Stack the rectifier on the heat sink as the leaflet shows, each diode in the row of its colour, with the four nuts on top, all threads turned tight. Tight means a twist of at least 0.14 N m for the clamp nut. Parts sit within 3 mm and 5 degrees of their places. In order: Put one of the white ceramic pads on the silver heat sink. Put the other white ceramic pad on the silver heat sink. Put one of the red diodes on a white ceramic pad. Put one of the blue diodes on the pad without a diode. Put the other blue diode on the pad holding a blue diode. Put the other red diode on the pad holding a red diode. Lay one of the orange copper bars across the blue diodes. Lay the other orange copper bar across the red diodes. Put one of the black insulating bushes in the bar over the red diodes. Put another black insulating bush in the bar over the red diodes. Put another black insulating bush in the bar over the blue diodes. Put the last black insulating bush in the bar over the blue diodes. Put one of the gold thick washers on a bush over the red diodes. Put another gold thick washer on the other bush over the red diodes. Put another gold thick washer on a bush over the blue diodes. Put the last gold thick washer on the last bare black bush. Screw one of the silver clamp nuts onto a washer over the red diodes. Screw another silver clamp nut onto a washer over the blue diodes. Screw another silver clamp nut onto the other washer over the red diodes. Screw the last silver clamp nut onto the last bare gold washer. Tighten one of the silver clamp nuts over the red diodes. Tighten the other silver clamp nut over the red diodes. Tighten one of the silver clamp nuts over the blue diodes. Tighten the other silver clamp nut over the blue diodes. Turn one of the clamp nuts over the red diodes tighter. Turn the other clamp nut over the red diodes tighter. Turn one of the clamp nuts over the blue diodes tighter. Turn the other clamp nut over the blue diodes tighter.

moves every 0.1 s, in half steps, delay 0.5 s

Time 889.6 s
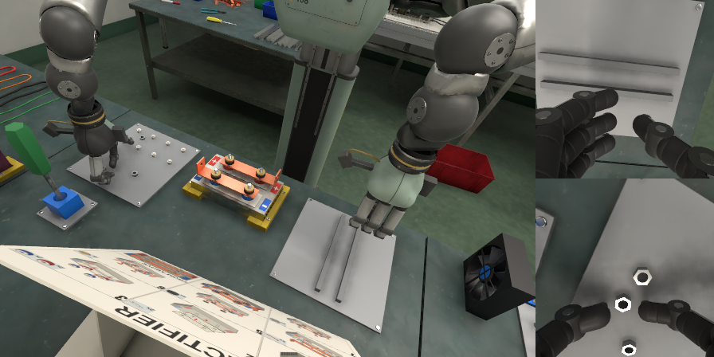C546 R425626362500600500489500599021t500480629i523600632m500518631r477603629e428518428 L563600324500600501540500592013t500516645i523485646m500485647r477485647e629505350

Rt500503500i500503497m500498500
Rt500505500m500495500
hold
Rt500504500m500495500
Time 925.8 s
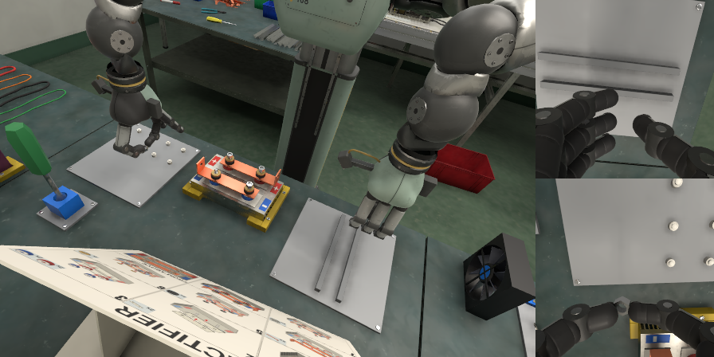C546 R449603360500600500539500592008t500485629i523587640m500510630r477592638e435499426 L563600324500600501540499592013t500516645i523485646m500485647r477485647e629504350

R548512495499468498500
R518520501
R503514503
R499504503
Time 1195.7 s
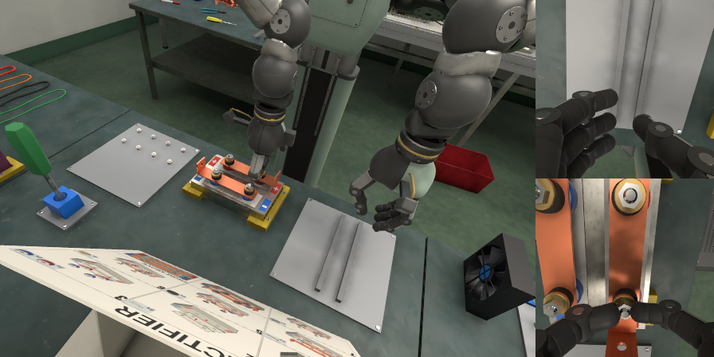C546 R513611359500600500532500595007t500487628i523596635m500512630r477596635e465503403 L563595324498600500408499539014t500516645i523485646m500485647r477485646e628495353

R499498503500546500500i500493504r500493504
R499500503500546500500i500494503r500494503
R499498503500546500500e501510497
R499498503500546500500
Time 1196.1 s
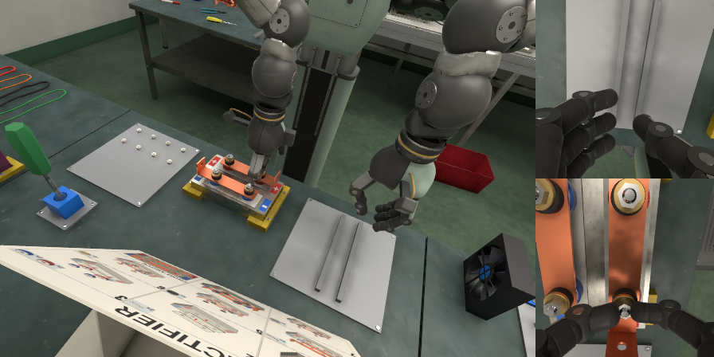C546 R513611359501600500535500594007t500487628i523587640m500512631r477588640e464503404 L563595324498600500408499539014t500516645i523485646m500485647r477485646e628495353

R499500503500546500500
R499500503500544500500
R499498503500532500500
R499498503498522501500
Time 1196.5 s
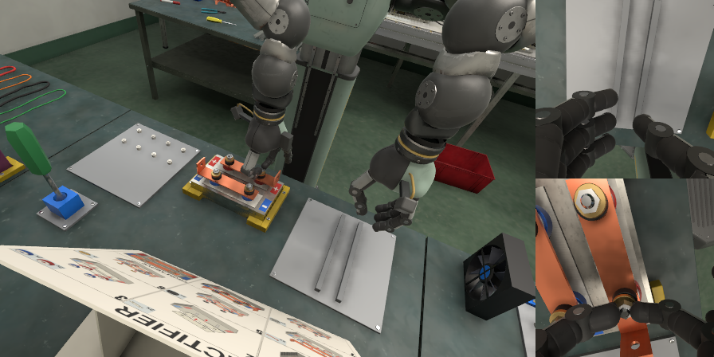C546 R513611359500600500563500578007t500487628i523580644m500512631r477580644e463506403 L563595324498600500408499539014t500516645i523485646m500485647r477485646e628495353

R499500503498516501500
R499498503500494500500
hold
hold
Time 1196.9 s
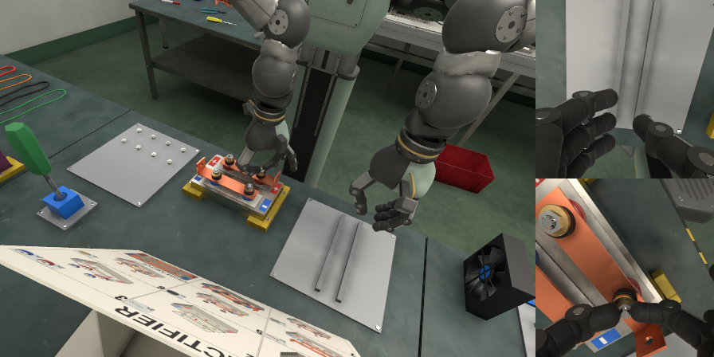C546 R513611359500600500585500553007t500487629i523579645m500512631r477579645e462508403 L563595324498600500408499539014t500516645i523485646m500485647r477485646e628495353

hold
hold
Rt500508495m500487492
Rt500500499m500499500
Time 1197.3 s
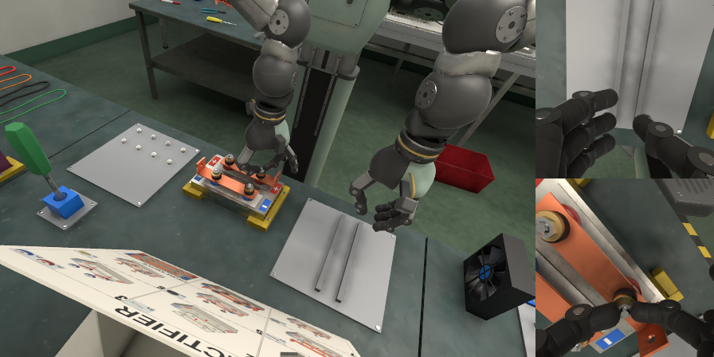C546 R513611359500600500586500551007t500487629i523579645m500512631r477579645e462509403 L563595324498600500408499539014t500516645i523485646m500485647r477485646e628495353

Rt500499500m500501500
R499498503500498500500
R499498503t500498501m500501500
R499496503t500498500
R499484503t500498500m500501500
R497474499500506500500
R490472482500528500500i500510495r500510495
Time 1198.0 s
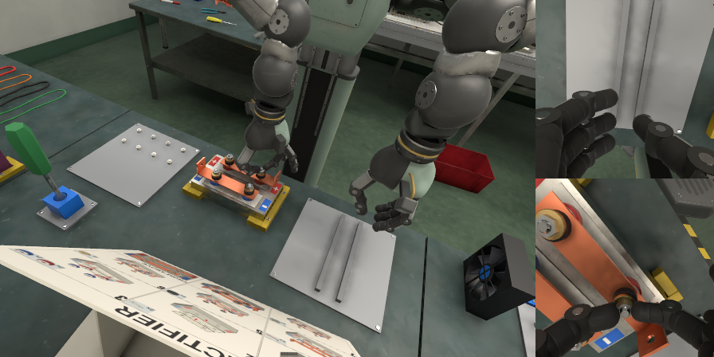C546 R513611359500600500586500551009t500487628i523579645m500513631r477579645e462509403 L563595324498600500408499539014t500516645i523485646m500485647r477485646e628495353

R482476462499552498500i500515491r500514492
R476488449500568500500i500518488m500500499r500514492e518500492
R476500449500570500500i500513491r500513491e528500488
R482508464500548500500i500509493r500510492e521510489
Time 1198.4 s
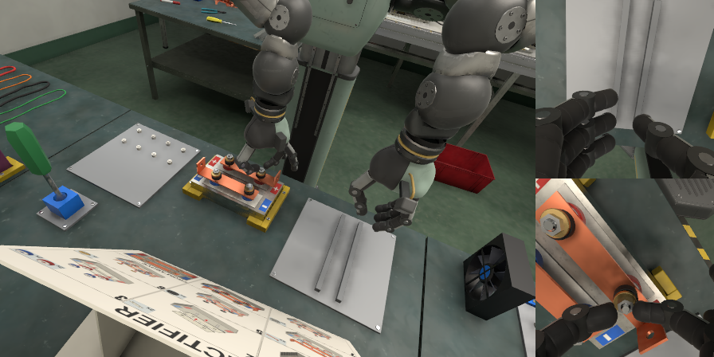C546 R513609359500600500586500551012t500485629i523579645m500514631r477579645e462508404 L563595324498600500408499539014t500516645i523485646m500485647r477485646e628495353

R491516484i500506496r500507494e510514493
hold
R499502503r500503498
hold
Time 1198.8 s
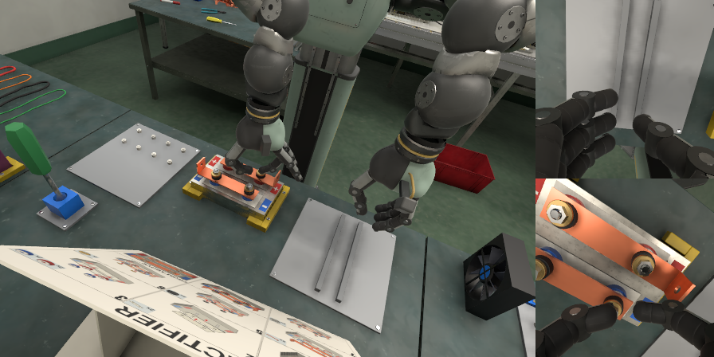C546 R509605350500600500599500512012t500485628i523594636m500514631r477593637e463507403 L563595324498600500408499539014t500516645i523485646m500485647r477485646e628495353

Ri500502498
Ri500502498
Rr500502498
R499502503r500502498
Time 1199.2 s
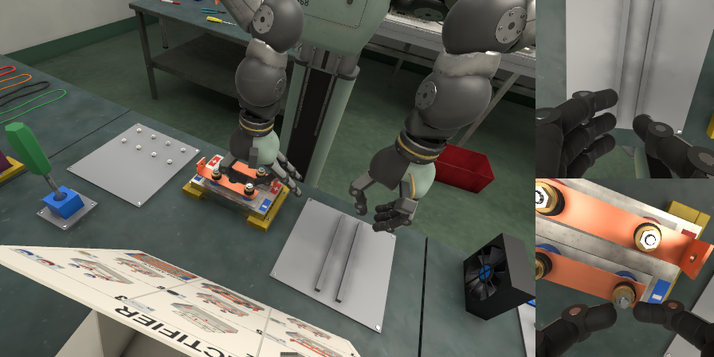C546 R507608346500600500600500499012t500485628i523602630m500514630r477601630e466509402 L563595324498600500408499539014t500516645i523485646m500485647r477485646e628495353

R497510503
R496514502
R498514501
R499510503
hold
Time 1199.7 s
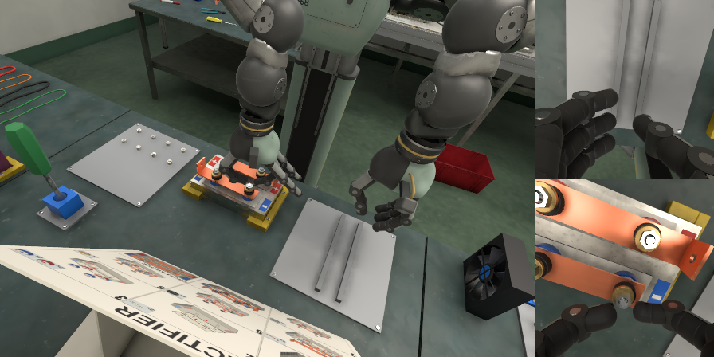C546 R507608346500600500600500499012t500485628i523601631m500514630r477601631e466509402 L563595324498600500408499539014t500516645i523485646m500485647r477485646e628495353

hold
Rt500501500i500502498m500499500r500502498
Rt500505500m500495500
hold
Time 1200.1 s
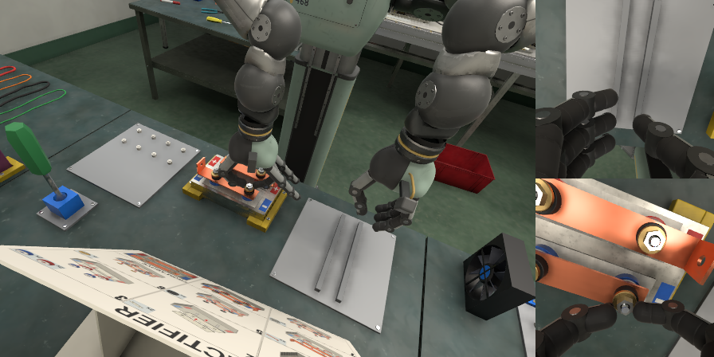C546 R507610345500600500600500499012t500485628i523601631m500514630r477601631e466511401 L563595324498600500408499539014t500516645i523485646m500485647r477485646e628495353

Rt500499500m500500501
Rt500504497i500501499m500491495r500501499
Rt500510493i500498501m500482488r500498502
R499500503t500515490i500495504m500477482r500495504
Rt500514491i500494505m500478484r500493505
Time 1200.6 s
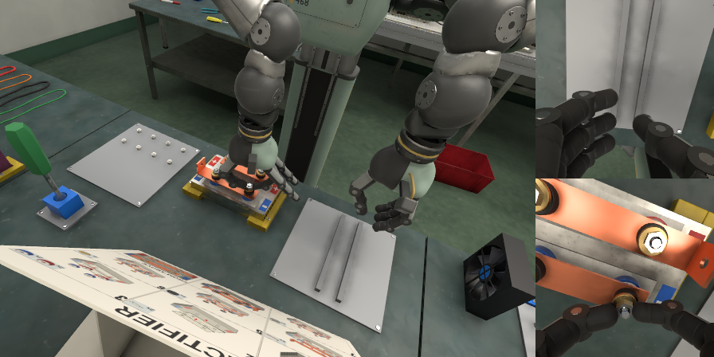C546 R507611345500600500600500499010t500485628i523600631m500513630r477600631e466511401 L563595324498600500408499539014t500516645i523485646m500485647r477485646e628495353

Rt500515491i500495503m500476484r500493505
Ri500497502r500493505
Ri500498502m500476483r500493504
R499500503500506500500i500494503r500494504
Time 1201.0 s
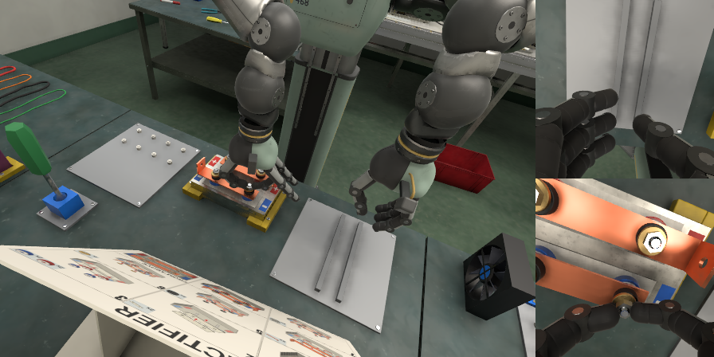C546 R507611345500600500600500499007t500487628i523597634m500512630r477599633e466511401 L563595324498600500408499539014t500516645i523485646m500485647r477485646e628495353

R499500503500534500500i500496502r500495503
R501500502500566500500i500499500r500495502
R501500502500580500500r500497501e501512497
R501500502500578500500r500497501e504502498
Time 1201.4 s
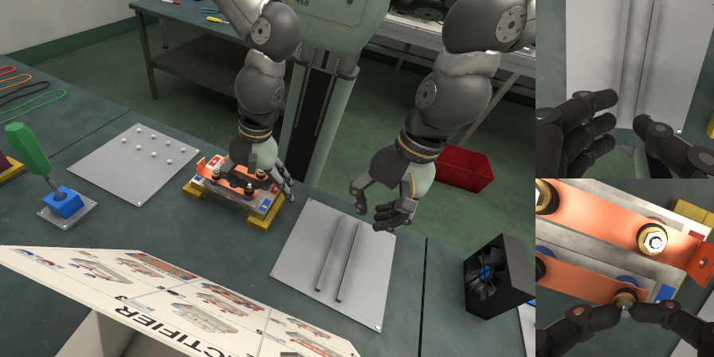C546 R507611345500600500600500499007t500487628i523591639m500512631r477590639e466511401 L563595324498600500408499539014t500516645i523485646m500485647r477485646e628495353

R500500500500568500500r500496502
R500500500500556500500e502504499
R498500501498550501500e504496498
R500500500498548501500
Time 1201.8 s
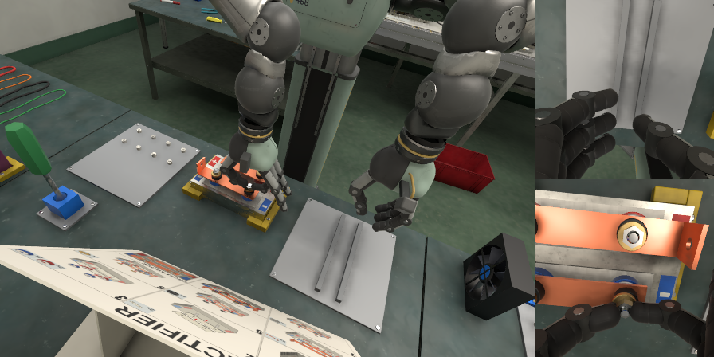C546 R507611345500600500594500466007t500487628i523583644m500512630r477583643e465513401 L563595324498600500408499539014t500516645i523485646m500485647r477485646e628495353

R500500500500548500500e504504498
R498500501499548498500e506492499
R500500500500548500500
R500500500500550500500
